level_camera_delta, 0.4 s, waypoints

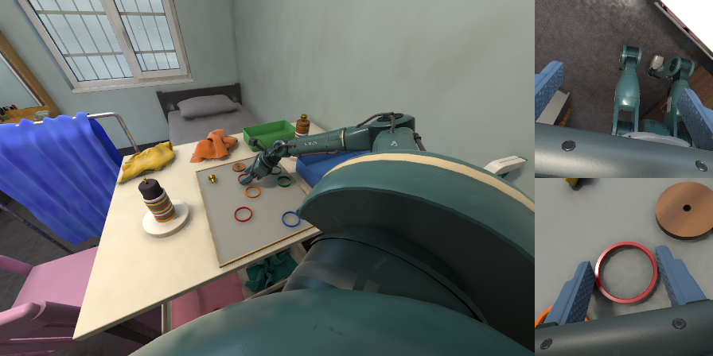R -90 466 551, -69 71 13, 18 0 98, 60. L -391 147 -48, 0 100 0, 65 0 76, 110. Base. Head -50 41. Camera 490, 0 65 76, 100 0 0

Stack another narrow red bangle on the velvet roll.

R483456487500499500490 B500500500 E500500
